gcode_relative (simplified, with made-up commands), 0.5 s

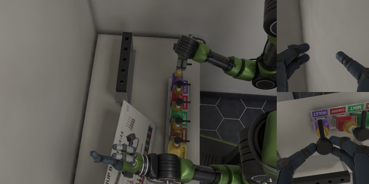R 351 -258 282, 0 4 -100, -16 99 4, 22, tips 0 -19 144, 12 20 146, -12 20 146. L 459 323 736, 45 12 88, 85 23 -47, 50, tips 0 34 146, 12 -33 147, -12 -33 147. Base. Camera 311 484 1548, 13 -39 -91, -96 -29 -1

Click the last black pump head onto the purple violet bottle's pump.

T1 G91 G1 X0.4 Y0.7 Z-0.7 A0.0 B0.5 C0.0 S7.0
T1 M100 (thumb) 0.0 -0.9 1.0
T2 G91 G1 X0.4 Y-0.3 Z-0.1 A0.0 B0.0 C0.0 S50.4
